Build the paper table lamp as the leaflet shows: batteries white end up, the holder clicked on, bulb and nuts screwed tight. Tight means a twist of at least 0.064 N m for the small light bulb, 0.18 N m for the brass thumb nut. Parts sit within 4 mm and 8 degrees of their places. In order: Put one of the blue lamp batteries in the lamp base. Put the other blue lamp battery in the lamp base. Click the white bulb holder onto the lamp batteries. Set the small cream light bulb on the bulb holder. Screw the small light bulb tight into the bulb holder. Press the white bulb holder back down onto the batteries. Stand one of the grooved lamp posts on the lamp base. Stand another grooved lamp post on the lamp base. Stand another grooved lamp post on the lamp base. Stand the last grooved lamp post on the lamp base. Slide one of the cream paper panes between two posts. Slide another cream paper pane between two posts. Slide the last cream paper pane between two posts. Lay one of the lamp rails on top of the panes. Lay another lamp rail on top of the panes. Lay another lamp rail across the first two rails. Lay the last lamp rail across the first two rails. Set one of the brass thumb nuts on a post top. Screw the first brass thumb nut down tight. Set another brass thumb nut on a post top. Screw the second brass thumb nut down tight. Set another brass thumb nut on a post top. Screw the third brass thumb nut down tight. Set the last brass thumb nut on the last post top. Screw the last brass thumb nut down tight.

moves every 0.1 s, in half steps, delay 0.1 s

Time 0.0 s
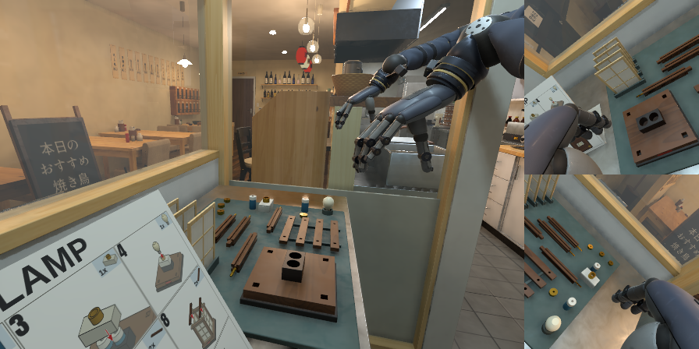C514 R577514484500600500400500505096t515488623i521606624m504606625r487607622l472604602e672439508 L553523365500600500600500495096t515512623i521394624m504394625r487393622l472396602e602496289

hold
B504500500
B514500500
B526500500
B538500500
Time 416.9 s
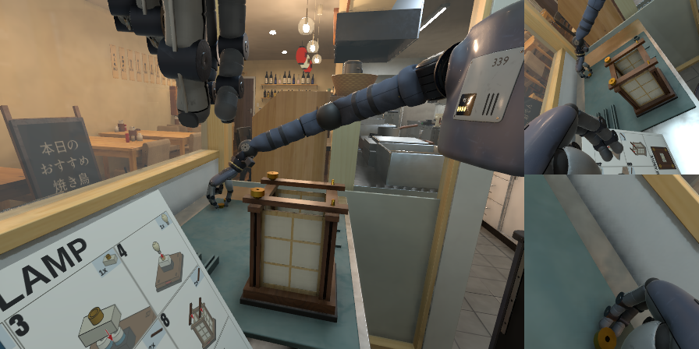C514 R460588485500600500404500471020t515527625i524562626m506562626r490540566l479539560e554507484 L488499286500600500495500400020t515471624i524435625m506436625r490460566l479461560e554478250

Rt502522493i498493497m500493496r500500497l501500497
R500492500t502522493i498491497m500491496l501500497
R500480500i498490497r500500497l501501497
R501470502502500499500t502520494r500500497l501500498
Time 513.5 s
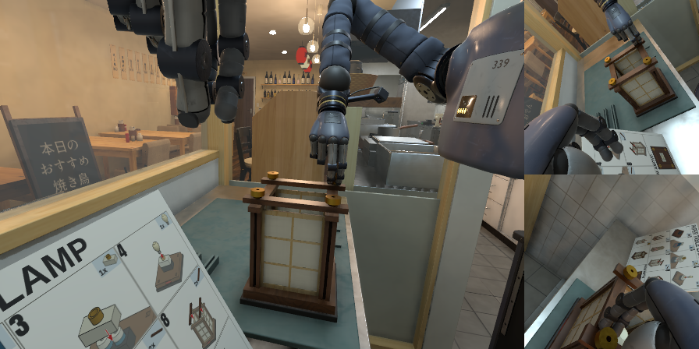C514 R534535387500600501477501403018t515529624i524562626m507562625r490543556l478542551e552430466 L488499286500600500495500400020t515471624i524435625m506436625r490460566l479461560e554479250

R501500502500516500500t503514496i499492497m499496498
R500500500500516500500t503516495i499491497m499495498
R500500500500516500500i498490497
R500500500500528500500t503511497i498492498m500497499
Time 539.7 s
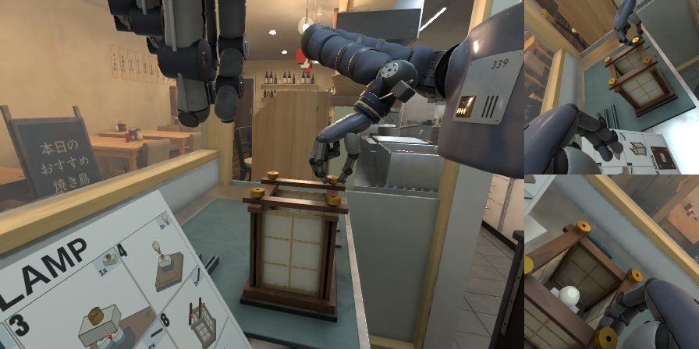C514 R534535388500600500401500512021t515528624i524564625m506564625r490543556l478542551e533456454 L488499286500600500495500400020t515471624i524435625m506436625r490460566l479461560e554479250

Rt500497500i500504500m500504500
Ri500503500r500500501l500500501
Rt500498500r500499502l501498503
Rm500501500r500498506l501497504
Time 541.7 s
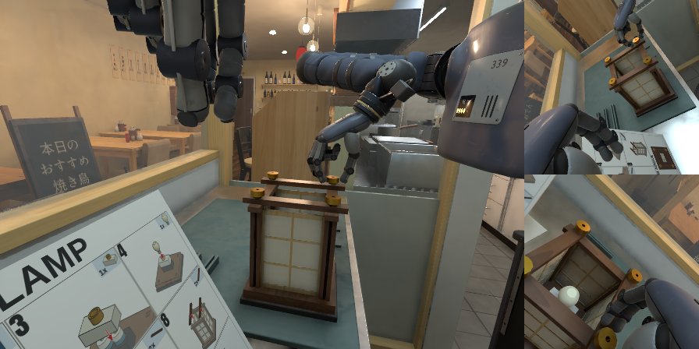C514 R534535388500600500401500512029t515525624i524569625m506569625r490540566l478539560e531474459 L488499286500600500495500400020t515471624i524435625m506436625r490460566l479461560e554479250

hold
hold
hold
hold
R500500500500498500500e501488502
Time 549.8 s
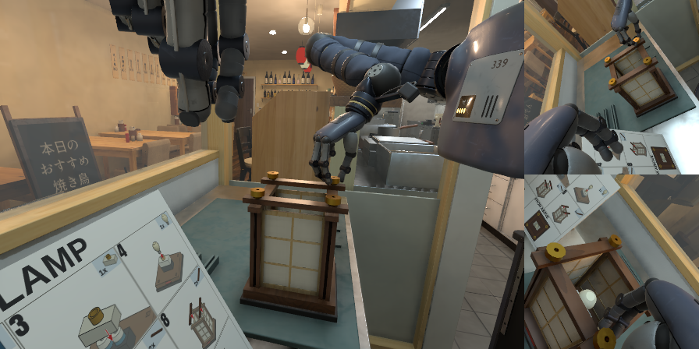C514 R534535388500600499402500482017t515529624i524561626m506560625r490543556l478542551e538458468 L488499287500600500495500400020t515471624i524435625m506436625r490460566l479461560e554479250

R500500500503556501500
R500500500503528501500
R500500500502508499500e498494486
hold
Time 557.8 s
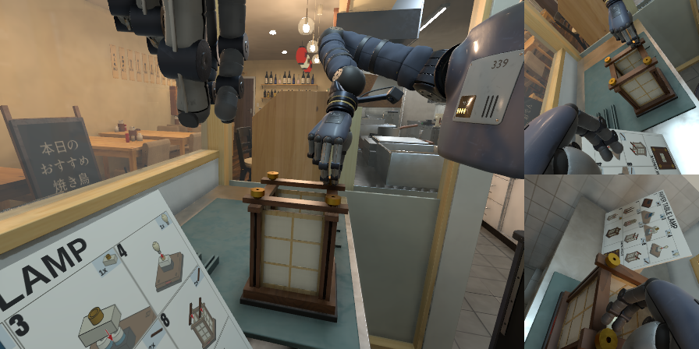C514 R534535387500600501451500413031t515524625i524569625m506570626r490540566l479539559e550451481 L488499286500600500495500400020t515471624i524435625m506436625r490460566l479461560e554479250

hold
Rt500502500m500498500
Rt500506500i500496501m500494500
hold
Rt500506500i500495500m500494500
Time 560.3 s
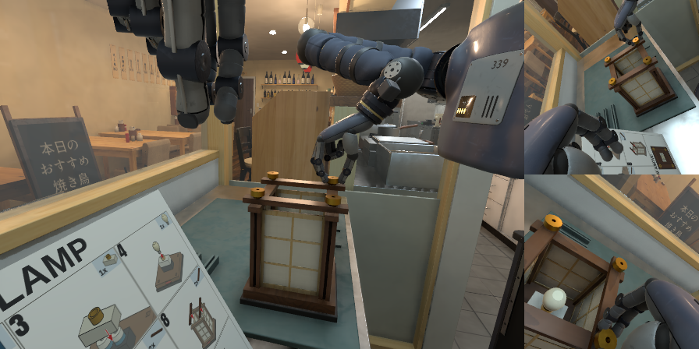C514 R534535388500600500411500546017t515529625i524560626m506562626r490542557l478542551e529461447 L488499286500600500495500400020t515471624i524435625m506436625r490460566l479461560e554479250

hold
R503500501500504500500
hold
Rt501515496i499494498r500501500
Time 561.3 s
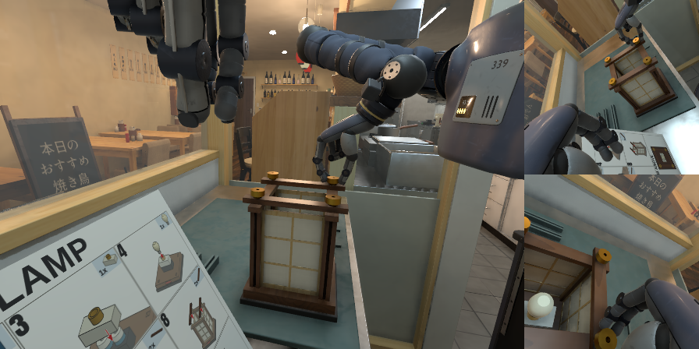C514 R534535388500600500422500562022t515527625i524563626m506564626r490542556l478542551e529460442 L488499286500600500495500400020t515471624i524435625m506436625r490460566l479461560e554479250

Rt500498500i500505500m500504500r500499504l501497503
Rl501498505
Rt500501500r500499506l500499503
Rl500500502
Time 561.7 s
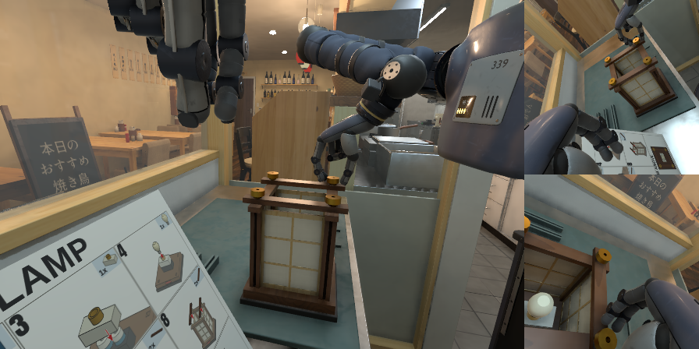C514 R534535388500600500422500562031t515523625i524569626m506569626r490541560l479539554e529460442 L488499286500600500495500400020t515471624i524435625m506436625r490460566l479461560e554479250

R500500500500490500500r500500504l500500502
R500500500500476500500r500500502
R501500502500452500500r500500502l501500502
R501500502500428500500e517480554
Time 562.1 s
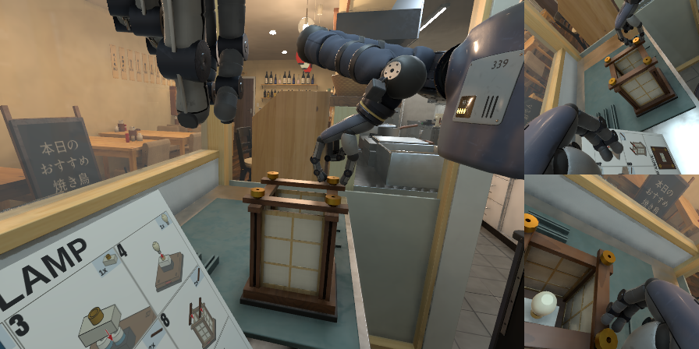C514 R534535388500600500417500555031t515524625i524569626m506569626r490540565l478539557e529460444 L488499286500600500495500400020t515471624i524435625m506436625r490460566l479461560e554479250

R501500502500416500500l500500502
R503498501498412501500l500500501
R500500500497412499500e546490598
R497500499499412498500
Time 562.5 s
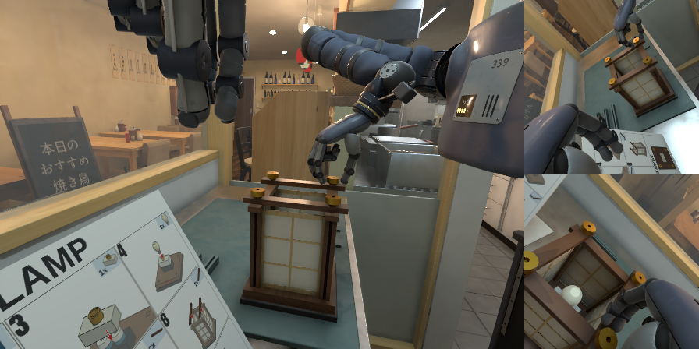C514 R534535388500600501400500498031t515524625i524569626m506569626r490540566l478539559e534457459 L488499286500600500495500400020t515471624i524435625m506436625r490460566l479461560e554478250

R500498500500412500500e556494591
R503498501498412501500
R500498500498418501500e547478551
R500498500497428499500
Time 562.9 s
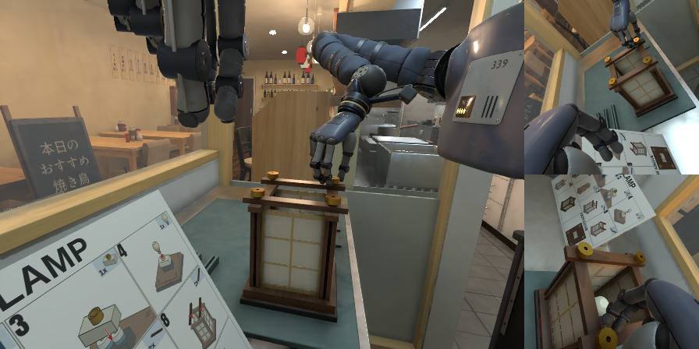C514 R534535388500600501423501436031t515524625i524569626m506569626r490540566l478539559e546455477 L488499286500600500495500400020t515471624i524435625m506436625r490460566l479461560e554479250

R497498499497452499500
R497498499498480501500
hold
hold
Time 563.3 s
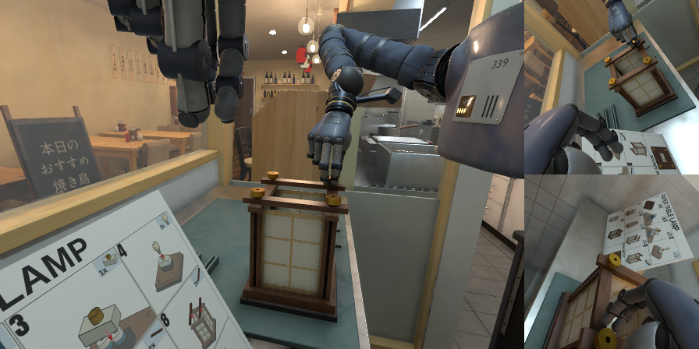C514 R534535388499600500452500412031t515524625i524569626m506569626r490540566l478539559e550449480 L488499286500600500495500400020t515471624i524435625m506436625r490460566l479461560e554479250

Rt500502500i500498500m500499500
Rt500506500i500494500m500494500
Rt500506500i500494500
Rt500506500i500493500m500494500
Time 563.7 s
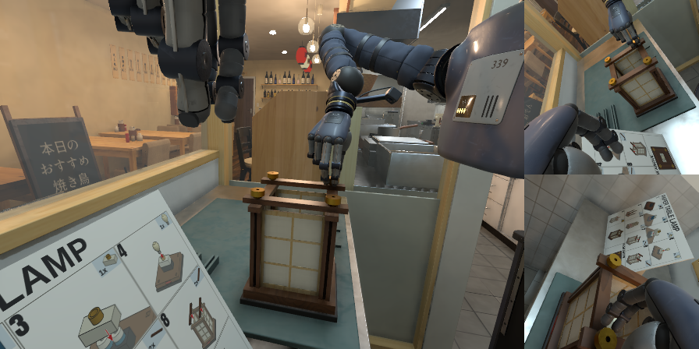C514 R534535388499600500452500412026t515526625i524567626m506567626r490540566l478539559e550449480 L488499286500600500495500400020t515471624i524435625m506436625r490460566l479461560e554479250

Rt500500499i500493500m500494500
Rt500503499i500498499m500498499
Rt500509498i499496498m500497498r500500499
Rt501516496i499495497m500495497r500500497l501500497
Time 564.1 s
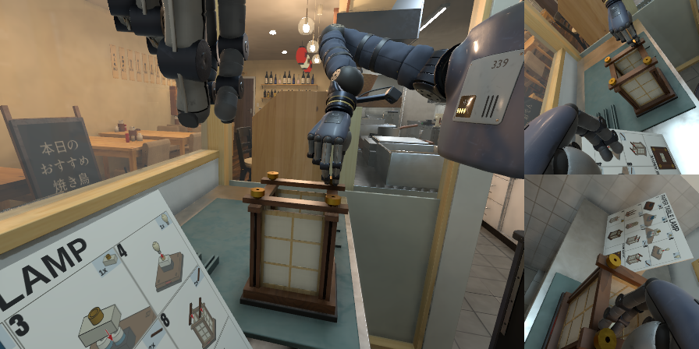C514 R534535388499600500452500412020t515527625i524562626m506562626r490540566l478539559e550449480 L488499286500600500495500400020t515471624i524435625m506436625r490460566l479461560e554479250

Rt501518495i499493498m500494497
R500500500500510500500r500500497
R499500498500526500500t501516496m499493497r500500497l501501498
R500500500500544500500l501501498e484524494
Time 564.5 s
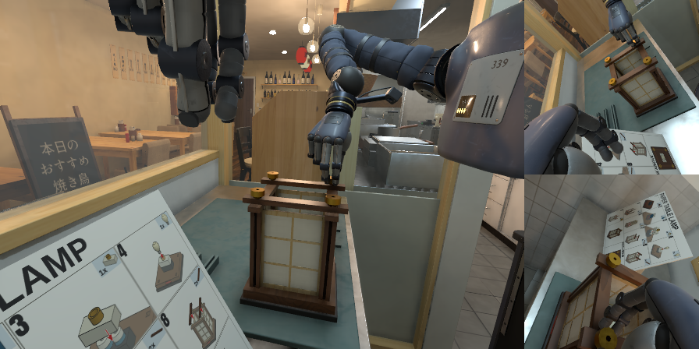C514 R534535388500600500449500414018t515529624i524562626m507563625r490540563l479539557e550450480 L488499286500600500495500400020t515471624i524435625m506436625r490460566l479461560e554479250

R500500500500560500500r500500497l500500498
R498500501500576500500t502513496i498494498r500500497l500500498
R497500499500588500500t502511497m500494498l500500498e445512426
R497500499500594500500t503513496r500501498l500501498
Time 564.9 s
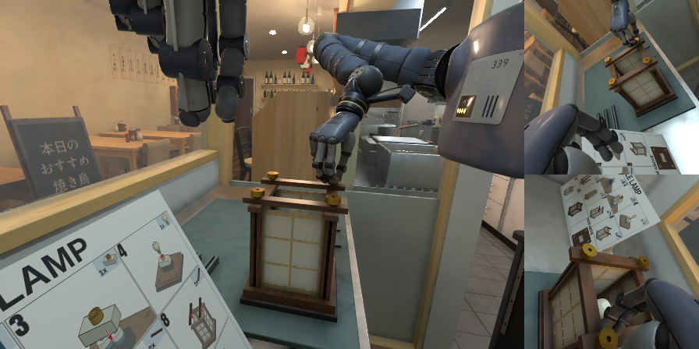C514 R534535388500600500417500444018t514530625i524562626m506563625r490540560l479540554e544456476 L488499286500600500495500400020t515471624i524435625m506436625r490460566l479461560e554478250

R500500500500596500500t503515496m500493498r500501498e446504393
R500500500502598499500t503516495i499493498m500493497l500501499
R500500500502596499500r500501499l500501499e463516398
R501500502503584501500
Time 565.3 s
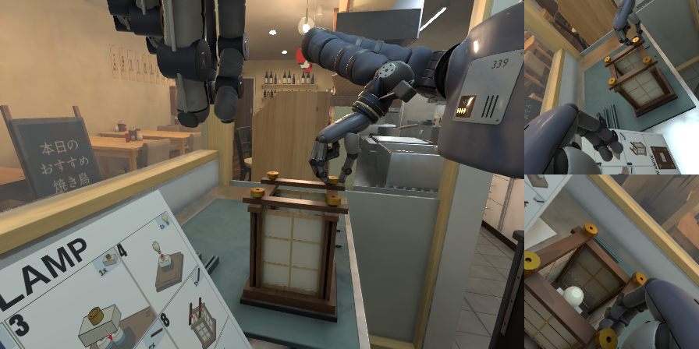C514 R534535388500600499401500514018t515529625i523561625m506563625r490540557l479541552e533458455 L488499286500600500495500400020t515471624i524435625m506436625r490460566l479461560e554478250

R501500502503568501500r499501499
R501500502502544499500t502513496i499494498r499501499
R501500502501518497500t502511497i499495498m500494498
Rr500502499
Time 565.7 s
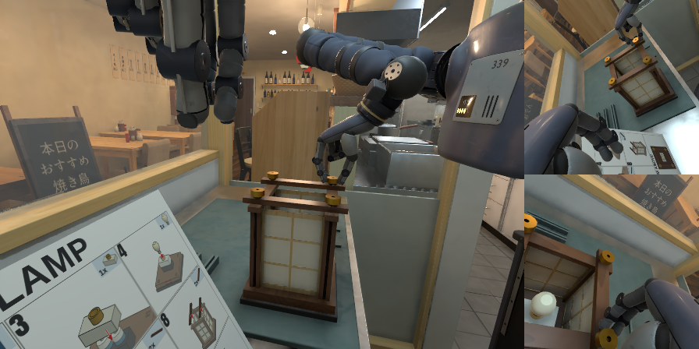C514 R534535388500600500420500560018t515530624i524562626m506563625r490542556l478542551e528462443 L488499286500600500495500400020t515471624i524435625m506436625r490460566l479461560e554478250

R501500502500500500500
hold
Rt502511498i499495499m499495498
Rt501505499i500498499m500497499
Rt500499500i500500499m501500500
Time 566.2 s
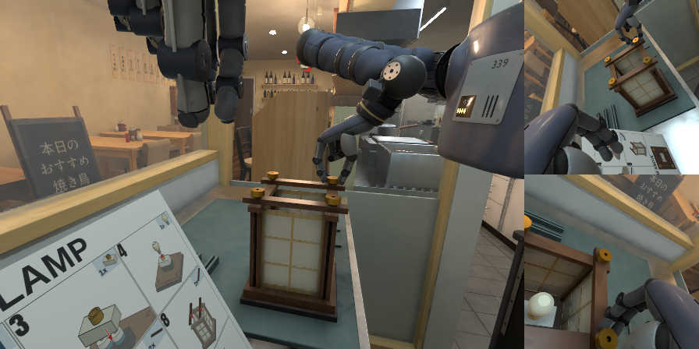C514 R534535388500600500421500562018t515529625i524562625m506563625r490543556l478542551e528462443 L488499286500600500495500400020t515471624i524435625m506436625r490460566l479461560e554479250

Rt500499500i500502500m500502500
Rt500498500i500503500m500503500
Rt500497500i500504501m500504500
Rt500496500i500505500m500505500r500498502l500499501
Rt500498500m500503500r500499504l500499503
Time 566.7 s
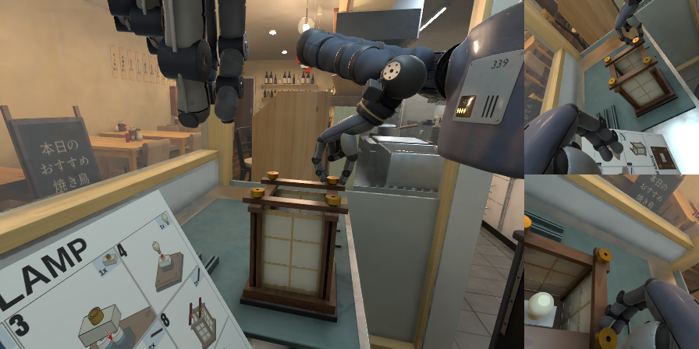C514 R534535388500600500421500562025t515526625i524565625m507566626r490543556l478542551e528462443 L488499286500600500495500400020t515471624i524435625m506436625r490460566l479461560e554479250

Rr500498507l500499503
Rl501499505
Rr500500504l500500503
R502498499500490500500r500500502l500500503
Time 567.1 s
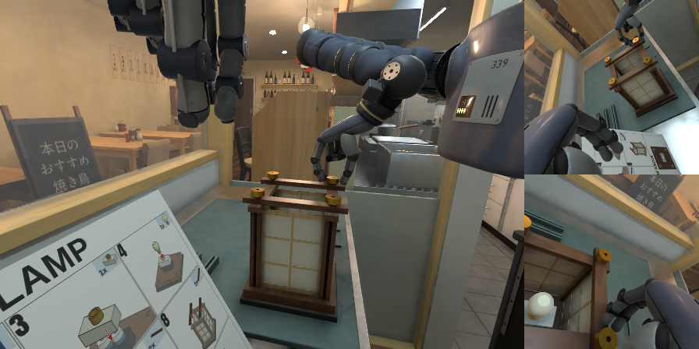C514 R534535388500600500421500562030t515524625i524569625m507569626r490541562l478540555e528462443 L488499286500600500495500400020t515471624i524435625m506436625r490460566l479461560e554479250

R502498499500476500500r500500502
R500500500500454500500e509482531
R500500500500428500500r500500502l501500501
R501500502500416500500r500499501
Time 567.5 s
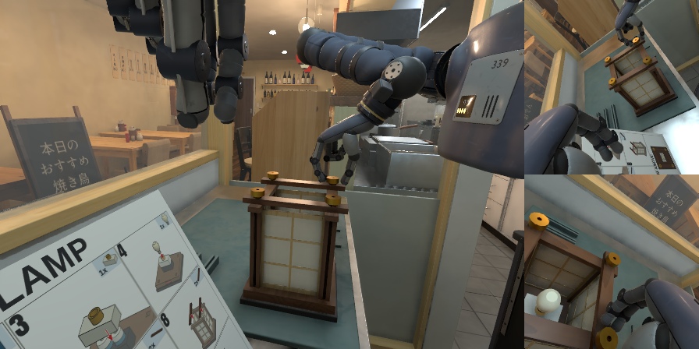C514 R534535387500600500411500545030t515524625i524569625m507569626r490541565l478540558e529460446 L488499286500600500495500400020t515471624i524435625m506436625r490460566l479461560e554479250

R501500502500412500500e535484587
R498500501498412501500l500499501
R498498501497412499500e556492600
R503498501499412498500
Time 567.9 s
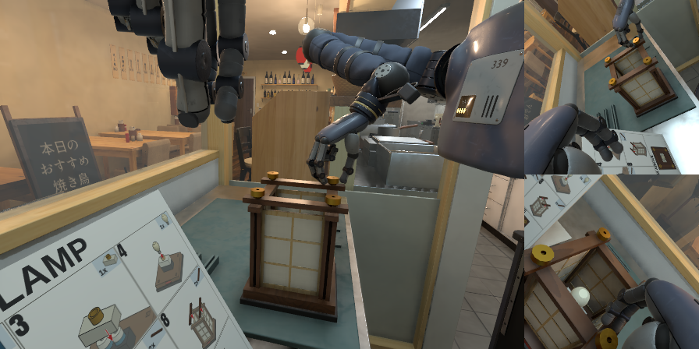C514 R534535388500600501402500481030t515524625i524569625m507569626r490540566l479540559e537457464 L488499286500600500495500400020t515471624i524435625m506436625r490460566l479461560e554479250

R503498501498412501500e557490573
R500500500498418501500
R500500500497428499500
R497498499497452499500
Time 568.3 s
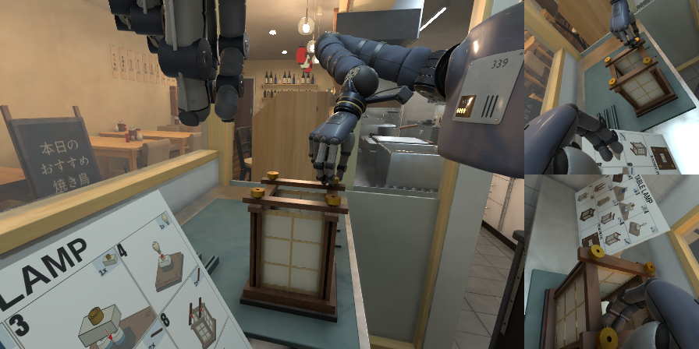C514 R534535388500600501434501425030t515524625i524569625m507569626r490540566l478539559e548454480 L488498287500600500495500400020t515471624i524435625m506436625r490460566l479461560e554478250

R495496498498480501500
hold
hold
R501500502t500502500m499499500
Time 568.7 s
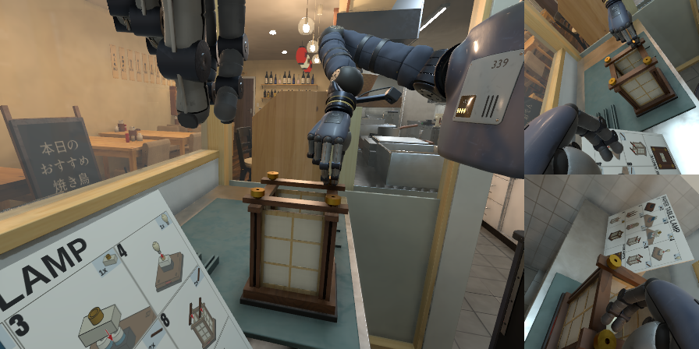C514 R534535387499600500453500412030t515524625i524569625m507569626r490540566l478539559e550450481 L488499286500600500495500400020t515471624i524435625m506436625r490460566l479461560e554478250

Rt500506500i500496500m499494500
Rt500506500
Rt500501500i500496501m500494500
Ri500496500m500494499
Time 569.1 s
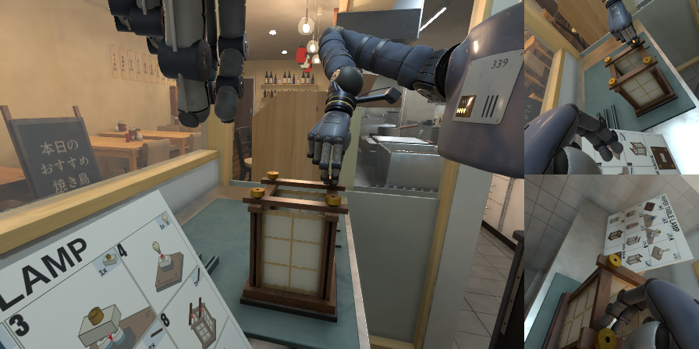C514 R534535388499600500452500412023t515528625i524566625m506565626r490540566l478539559e550450481 L488499286500600500495500400020t515471624i524435625m506436625r490460566l479461560e554478250

Ri500495500m500499500
Ri500494500
Rt500503499i499499499m500499499
Rt501509498i499497499m500496499
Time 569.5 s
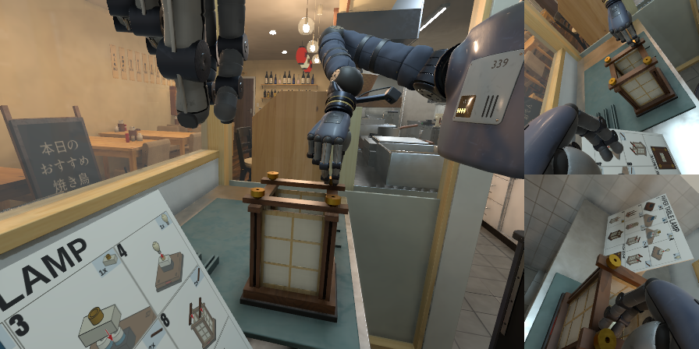C514 R534535387499600500452500412021t515526625i524562626m506563626r490540566l478539559e550450481 L488499286500600500495500400020t515471624i524435625m506436625r490460566l479461560e554478250

Rt501513497i499496498m500494498r500500497l501500497
Ri499495498
R502500499499510498500i499494498r500500497
R502500499499524498500r500500497l501501498
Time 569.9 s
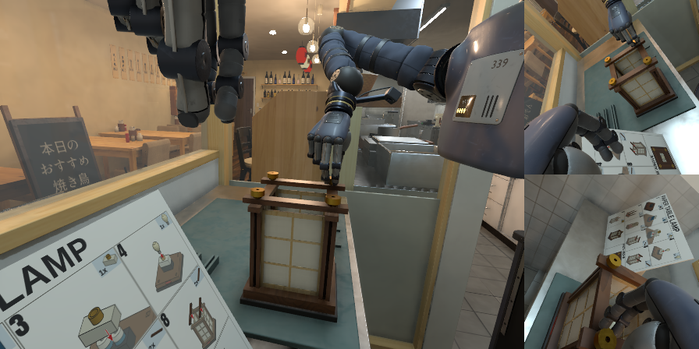C514 R534535388500600500451500413018t514529624i524562625m506562626r490540563l479539557e550451481 L488499286500600500495500400020t515471624i524435625m506436625r490460566l479461560e554478250

R500500500502544499500m500494497l501501498e483520492
R501500502502562499500t503512497r500500497l500500498
R500500500501576502500t503513496i499493498m500493497r500500497l500500498
R499502498501588502500t503514496m500492497l500500498e441514428
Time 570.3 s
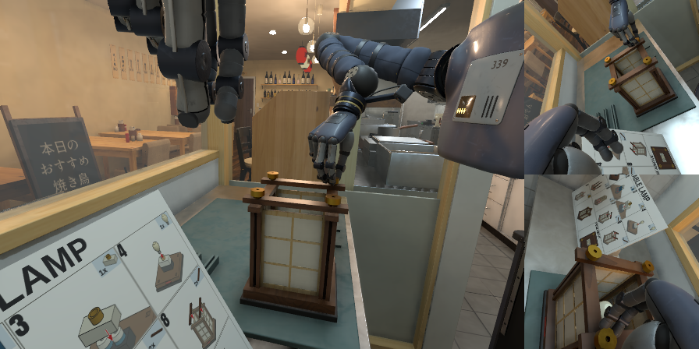C514 R534535388501600500422501437018t514529624i524562625m506562625r490540560l479540554e547455479 L488499286500600500495500400020t515471624i524435625m506436625r490460566l479461560e554479250

R500500500500594500500t502515496i498492498r500501498l500501498
R502500499500596500500e444504394
R502500499503598501500r500501498l500501499
R500500500503596501500e462516399
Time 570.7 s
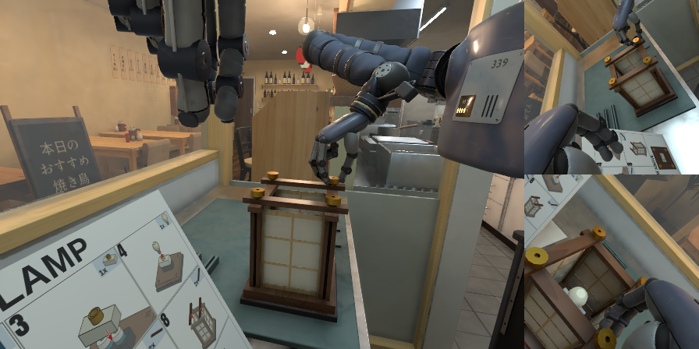C514 R534535388500600499400500504018t514529624i523562626m507561625r490540558l479541552e535458461 L488499286500600500495500400020t515471624i524435625m506436625r490460566l479461560e554478250

R500500500502584499500
R500500500502568499500t503515496r499502499l500501499e485508441
R501500502502544499500e495494459
R502500499502518499500
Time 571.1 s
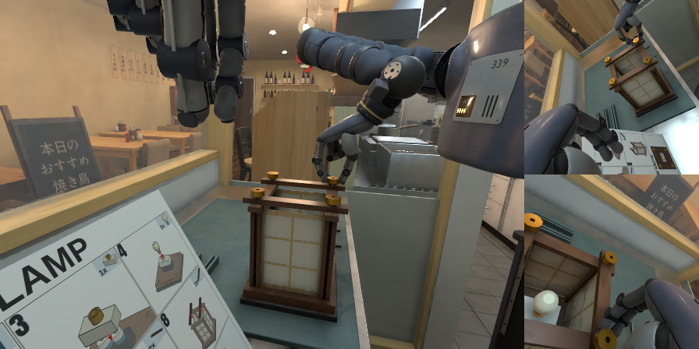C514 R534535388500600500418500558018t514529624i523561625m507561625r490542556l478542551e529461444 L488499286500600500495500400020t515471624i524435625m506436625r490460566l479461560e554478250

hold
R500500500500500500500
Rr500501500
Rt502507499i500497499m500497499
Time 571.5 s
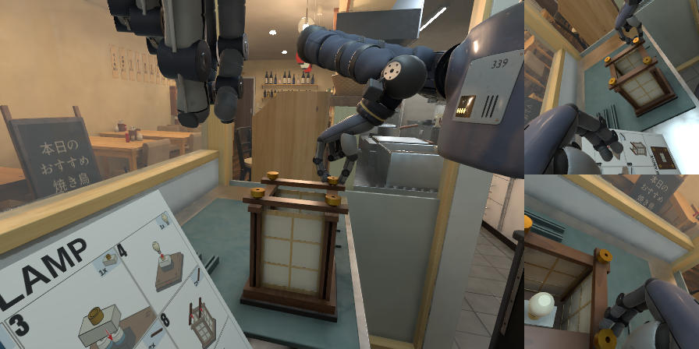C514 R534535388500600500421500561018t514529624i523561626m507561625r490542556l478542551e529460442 L488499286500600500495500400020t515471624i524435625m506436625r490460566l479461560e554479250

Rt500499500i500501500m500501500r500499500
Rt500498500i500502500m500502500r500499500
Rt500497500i500503500m500503500
Rt500497500i500504500m500504500
Rt501496500i500506500m500506500r500499502l500499502
Rt501499500m500504500r500499504l500499503
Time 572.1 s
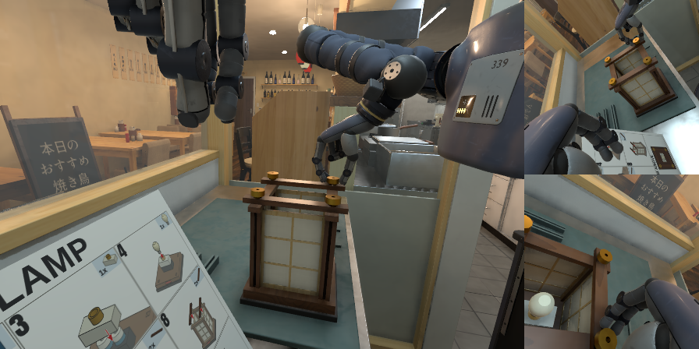C514 R534535388500600500421500561025t514525625i524565626m507565625r490542556l478542551e529460442 L488499286500600500495500400020t515471624i524435625m506436625r490460566l479461560e554479250

Rl501498506
Rr500499506l500499504
Rl500500503
R501500502500492500500r500500504l500500502
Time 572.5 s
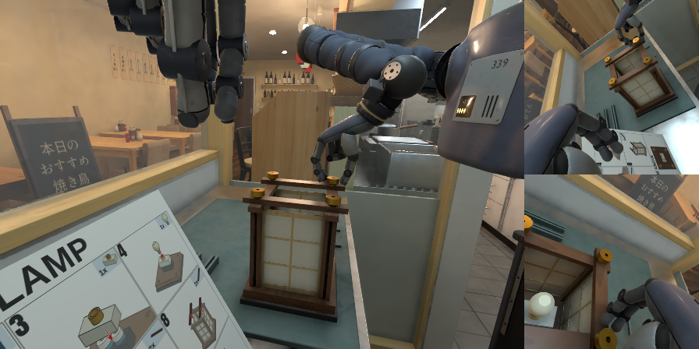C514 R534535388500600500421500561030t515524625i524570626m507569625r490541561l478540556e529460442 L488499286500600500495500400020t515471624i524435625m506436625r490460566l479461560e554479250

R500500500500476500500r500500502
R500500500500452500500r500500502
R501500502500426500500l501500501e519480557
R501498502500410500500
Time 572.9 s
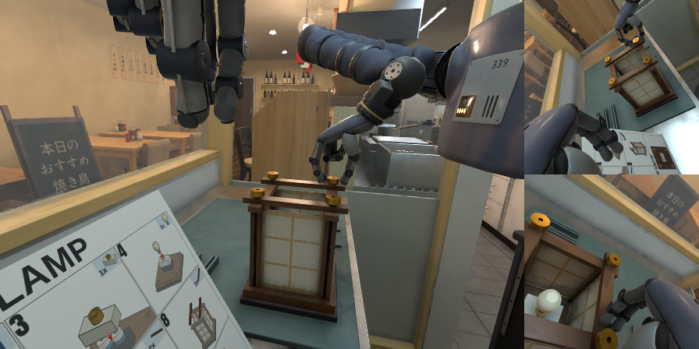C514 R534535387500600501410500544030t515524625i524570626m507569625r490540565l478540558e530459446 L488499286500600500495500400020t515471624i524435625m506436625r490460566l479461560e554479250

R501498502500406500500e539484597
R500500500499406498500l500499501
R500500500497406499500e558496606
R501498502498406501500
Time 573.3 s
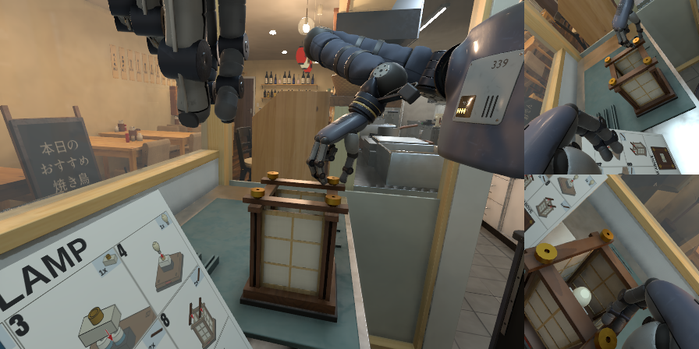C514 R534535388501600501403501476030t515524625i524570626m507569625r490540566l479540559e538456465 L488499286500600500495500400020t515471624i524435625m506436625r490460566l479461560e554479250

R503498501498406501500e558484571
R500498500497416499500
R499498498497430499500e529468516
R497498497497452499500e513482505
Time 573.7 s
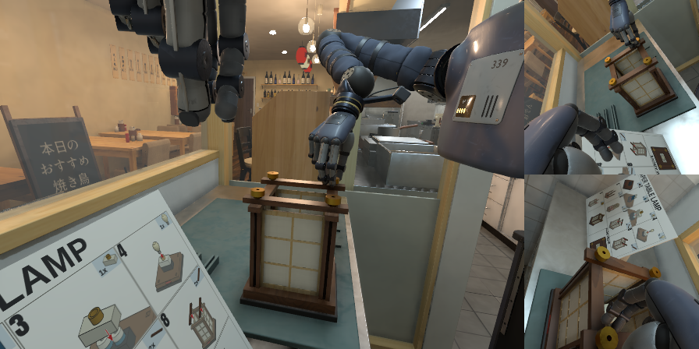C514 R534535388500600501440501420030t515524625i524570626m507569625r490540566l478539559e549452480 L488498287500600500495500400020t515471624i524435625m506436625r490460566l479461560e554478250

R497498499498478501500
hold
hold
hold
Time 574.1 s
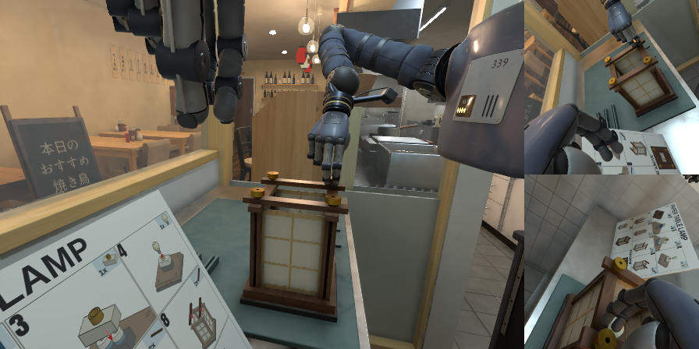C514 R534535388499600500460500408030t515524625i524570626m507569625r490540566l478539559e551449481 L488499286500600500495500400020t515471624i524435625m506436625r490460566l479461560e554478250

Rt500506500i500494500m500495500
hold
Rt500506500i500494500m500494500
Rt500500499i500494500m500494500
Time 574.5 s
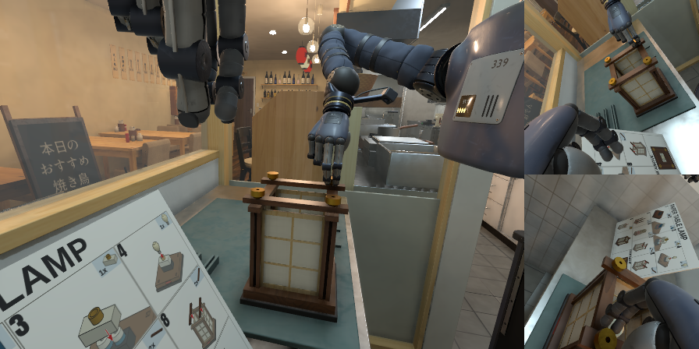C514 R534535388499600500460500409023t515528625i524565626m507565626r490540566l478539559e551449481 L488499286500600500495500400020t515471624i524435625m506436625r490460566l479461560e554478250

Ri500494500m499494500
Rt501507499i499497499m499498499
R500500500t501514497i499496498m499497497r500500497l501501498
Rt502519495i499494497m500495496
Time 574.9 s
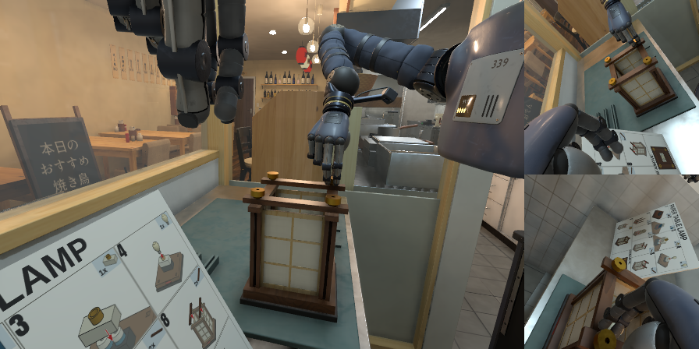C514 R534535387499600500460500409020t515527624i524562626m506562626r490540566l478539559e551449481 L488499286500600500495500400020t515471624i524435625m506436625r490460566l479461560e554478250

R501500502500508500500t502517495m500495497r500500497l501500497
R500500500500522500500i499492498m500494498r500500497l500500498
R499500498500542500500t502515496r500500497l500500498
R499500498500560500500r500500497l500500498
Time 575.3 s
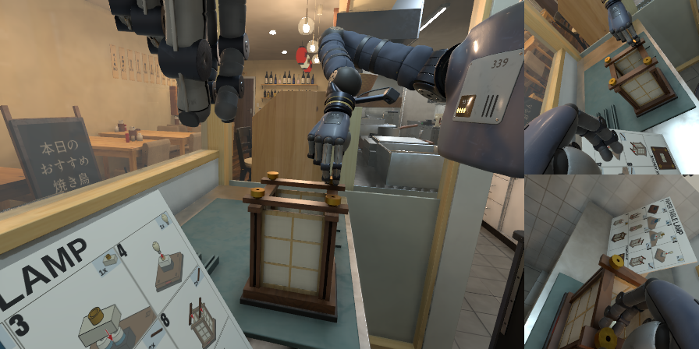C514 R534535388500600500452500412017t514530624i524563626m506563625r490540562l479540556e550452482 L488499286500600500495500400020t515471624i524435625m506436625r490460566l479461560e554478250

R500500500500576500500e464526468
R497500499502590499500t504515496i498492497r500501497l500501498
R497500497500588500500
R499500498501572502500r500501498l500501498e452504423
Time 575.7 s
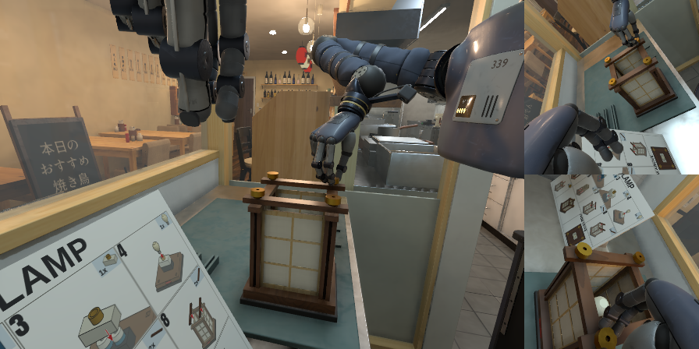C514 R534535388501600500413501451017t513530624i525562626m506562625r490540559l479540554e543458475 L488498287500600500495500400020t515471624i524435625m506436625r490460566l479461560e554479250

R500500500501546502500
R500498500501520502500t507515496r500501498l500501498
hold
hold
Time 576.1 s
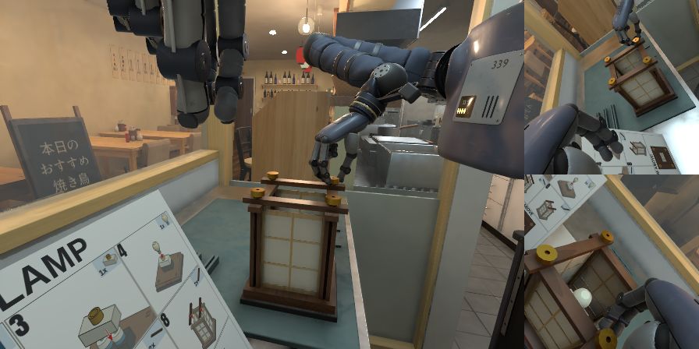C514 R534535388499600500401499485017t511530624i524561625m506562625r490541557l478541552e536459464 L488499286500600500495500400020t515471624i524435625m506436625r490460566l479461560e554479250

Rt508516496r499502499
Rt504508498i499496499m500497499r500501500
R498500501t499500500i500499500m500499500r500499500
Rt500499500i500501500m500502500
R500500500499502498500t500498500i500503500m500503500
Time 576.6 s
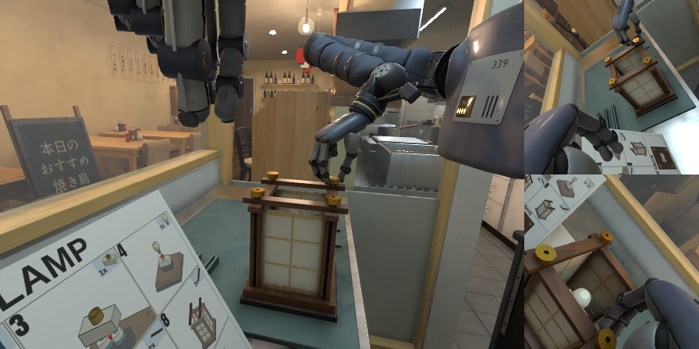C514 R534535388499600500401499485019t511528625i524562625m506563625r490542556l478542551e536459464 L488499286500600500495500400020t515471624i524435625m506436625r490460566l479461560e554479250

Rt501497500i500504500m500504500
Rt502496500i500506500m500505500r500499502l500499501
Rt503497500m500504500r500499506l501497503
Rt502499500r500499505l501498505
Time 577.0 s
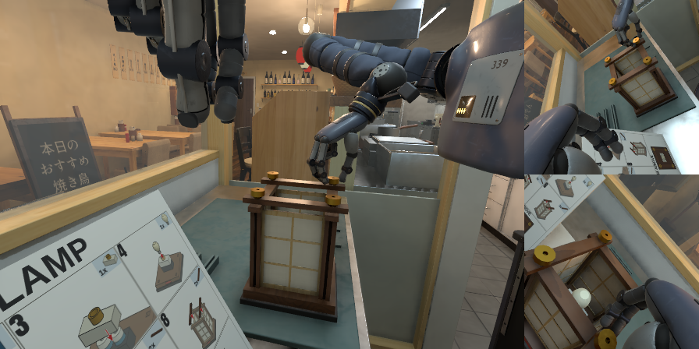C514 R534535388500600500401500486028t513524625i524567625m506568625r490541557l478541552e536459464 L488499286500600500495500400020t515471624i524435625m506436625r490460566l479461560e554479250

Rt502500500l500499503
Rr500501504l500500502
R500500500500492500500i499500500l500500502
R500500500502476499500r500501503
